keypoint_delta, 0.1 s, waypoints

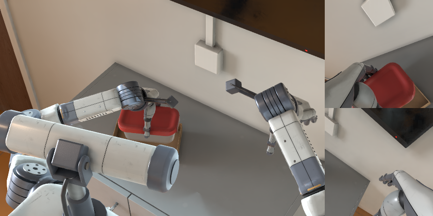R 219 923 798, 0 100 0, 60 0 80, 96, tips 15 -12 123, 21 106 124, 4 106 125, -13 107 122, -28 104 102. L -94 1129 1048, 1 100 0, -22 0 -98, 95, tips 15 10 123, 21 -100 126, 4 -98 125, -12 -98 122, -28 -95 107. Camera 1247, -4 72 69, 100 6 0

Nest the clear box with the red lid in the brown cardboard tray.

R500500500 L486510506502500513494500485t500464503i500519503m501511500r500506500l500501501
